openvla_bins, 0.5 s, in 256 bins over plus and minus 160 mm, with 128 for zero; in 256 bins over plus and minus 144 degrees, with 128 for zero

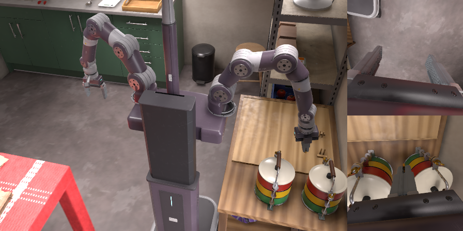R 608 151 1532, 22 74 64, 97 -10 -22, 3. L -429 -117 1859, 5 74 67, -96 -15 24, 94. Base. Camera 1396, -5 -74 -67

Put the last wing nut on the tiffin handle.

128 129 127 128 128 128 0 128 128 127 128 128 128 255 71 128 128
